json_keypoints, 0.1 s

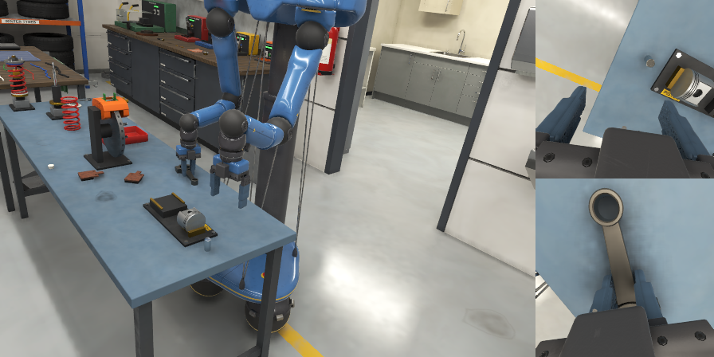R 270 -193 16, 0 0 -100, 89 -45 0, 26. L 592 293 203, 0 0 -100, 0 -100 0, 94. Base. Camera 1404 938 753, -76 -49 -42, -57 81 10
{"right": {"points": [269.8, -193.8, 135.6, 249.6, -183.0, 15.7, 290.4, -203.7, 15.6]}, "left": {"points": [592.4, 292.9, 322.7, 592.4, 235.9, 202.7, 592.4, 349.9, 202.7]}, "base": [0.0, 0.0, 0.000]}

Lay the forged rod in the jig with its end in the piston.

{"right": {"points": [272.5, -191.9, 149.4, 263.6, -186.9, 29.4, 281.8, -195.9, 29.4]}, "left": {"points": [592.6, 292.9, 322.6, 592.6, 235.9, 202.6, 592.6, 349.9, 202.6]}, "base": [0.1, 0.1, 0.000]}
